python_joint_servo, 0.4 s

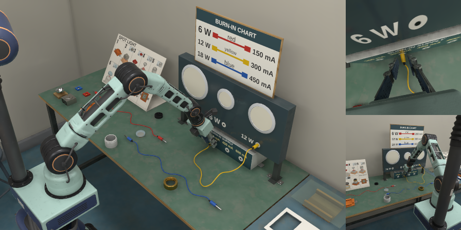R joints 14 48 6 89 3 16 -13, 705 -95 49, 46 0 -89, 0 -100 0, 32. Torso joints 338. Base. Camera -380 -1050 1229, 54 61 -58, 74 -67 -1
arm.servo_j([0.238, 0.837, 0.097, 1.552, 0.045, 0.283, -0.233])
arm.gripper.move(0.032)
torso.move(0.338)
base.move(0.000, 0.000, 0.000)

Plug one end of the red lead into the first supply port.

arm.servo_j([0.241, 0.758, 0.095, 1.616, 0.049, 0.298, -0.225])
arm.gripper.move(0.040)
